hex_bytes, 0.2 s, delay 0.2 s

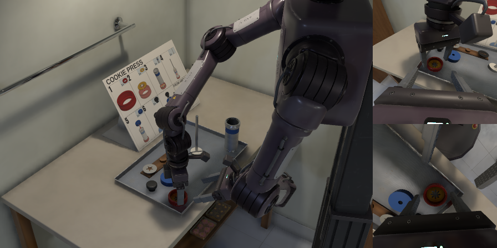R -29 1047 1093, -1 100 0, 19 0 -98, 78. L 47 1011 1066, -82 51 26, 30 0 96, 84. Base. Camera 1082, 0 58 82, 100 0 0

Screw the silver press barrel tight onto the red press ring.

9946AE6E37F181562D53E8008008008008008003C8800800800
